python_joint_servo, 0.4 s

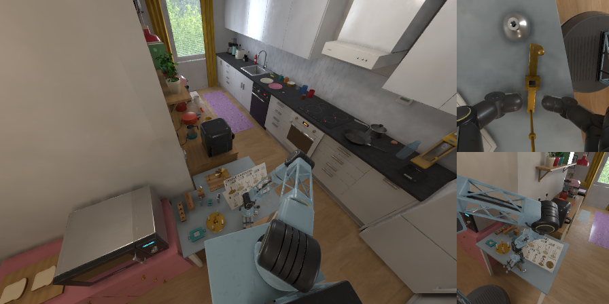R joints 43 101 25 102 55 -34 93, 449 -83 17, -6 1 -100, -98 17 6, 25, tips 0 -26 158, 30 122 160, 0 23 160, -30 120 161. Torso joints 986. Base. Camera 18 183 1337, 66 -17 -73, -25 -97 0
arm.servo_j([0.759, 1.765, 0.445, 1.775, 0.955, -0.593, 1.624])
arm.gripper.move(0.025)
arm.move_thumb(0.000, -0.026, 0.158)
arm.move_index(0.030, 0.122, 0.160)
arm.move_middle(0.000, 0.023, 0.160)
arm.move_ring(-0.030, 0.120, 0.161)
torso.move(0.986)
base.move(0.000, 0.000, 0.000)

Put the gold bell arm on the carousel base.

arm.servo_j([0.755, 1.783, 0.441, 1.750, 0.949, -0.588, 1.622])
arm.gripper.move(0.024)
arm.move_thumb(0.000, -0.025, 0.158)
arm.move_index(0.030, 0.126, 0.156)
arm.move_middle(0.000, 0.023, 0.161)
arm.move_ring(-0.030, 0.125, 0.157)
